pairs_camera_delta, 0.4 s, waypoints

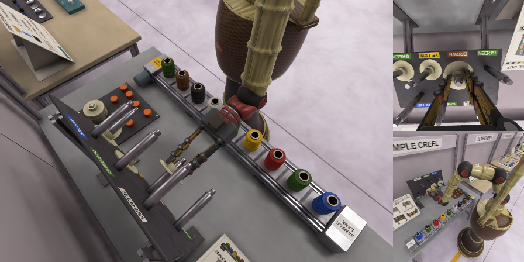R -47 89 596, -73 67 -13, 66 64 -39, 36. Base. Camera 820, -2 -50 -86

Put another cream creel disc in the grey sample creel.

position x=-48 y=+45 z=-9 rotation rx=+0.0 ry=+0.0 rz=-0.2 grip=-14 | base forward=+0 left=+0 turn_left=+0.0
